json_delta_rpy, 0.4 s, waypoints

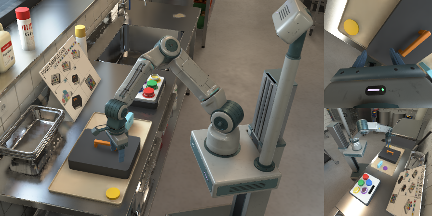R 535 29 119, 0 0 -100, 31 -95 0, 67. Base. Camera 653 1225 1217, -20 -79 -58, -98 21 4

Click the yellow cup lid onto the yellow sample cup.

{"arm": {"position": {"x": 31.6, "y": 105.3, "z": -27.6}, "rotation": {"roll": 0.4, "pitch": -0.3, "yaw": -2.3}}}
